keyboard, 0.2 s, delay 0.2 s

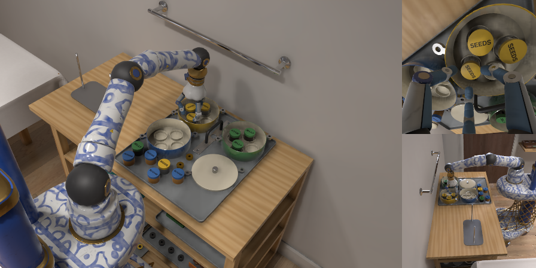R 22 1052 1143, -6 100 -8, 99 5 -15, 50, tips 0 -33 146, 29 17 146, -29 17 146. Base. Camera 1121, 4 71 70, 100 -5 0

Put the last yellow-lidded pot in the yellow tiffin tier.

> a17 r1 s44 i1 l1
